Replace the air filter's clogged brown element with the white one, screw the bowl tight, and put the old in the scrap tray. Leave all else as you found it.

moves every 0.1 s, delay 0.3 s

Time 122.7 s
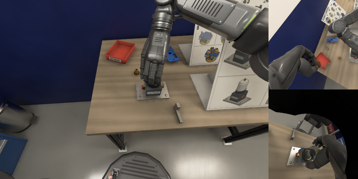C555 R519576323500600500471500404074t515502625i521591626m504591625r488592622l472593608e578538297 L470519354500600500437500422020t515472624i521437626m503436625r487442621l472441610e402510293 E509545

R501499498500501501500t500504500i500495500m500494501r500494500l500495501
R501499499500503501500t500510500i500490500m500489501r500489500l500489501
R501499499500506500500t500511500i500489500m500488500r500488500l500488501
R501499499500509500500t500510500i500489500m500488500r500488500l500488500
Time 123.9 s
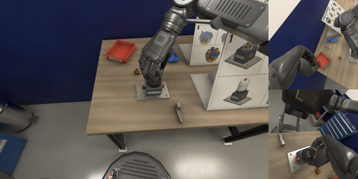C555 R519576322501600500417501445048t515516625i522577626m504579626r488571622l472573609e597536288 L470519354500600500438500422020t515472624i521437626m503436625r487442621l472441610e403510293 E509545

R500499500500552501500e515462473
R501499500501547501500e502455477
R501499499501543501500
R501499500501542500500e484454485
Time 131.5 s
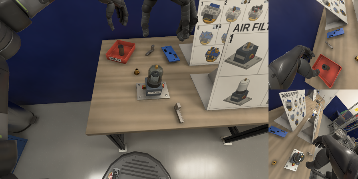C555 R518539324500600500600500497071t515504624i521590625m504589625r487590622l472592608e551488272 L481564387500600500425500434050t515486624i521421626m504421625r487421621l472418609e418530310 E509545

hold
hold
hold
hold
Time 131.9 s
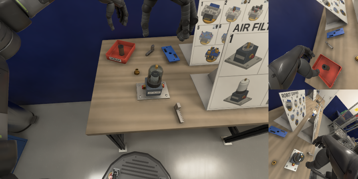C555 R518539324500600500600500497071t515504624i521590625m504589625r487590622l472592608e551488272 L481564387500600500425500434050t515486624i521421626m504421625r487421621l472418609e418530310 E509545

hold
hold
hold
hold
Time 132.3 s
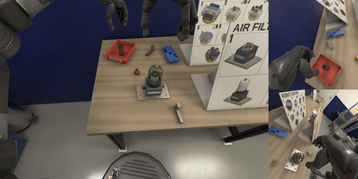C555 R518539324500600500600500497071t515504624i521590625m504589625r487590622l472592608e551488272 L481564387500600500425500434050t515486624i521421626m504421625r487421621l472418609e418530310 E509545

done
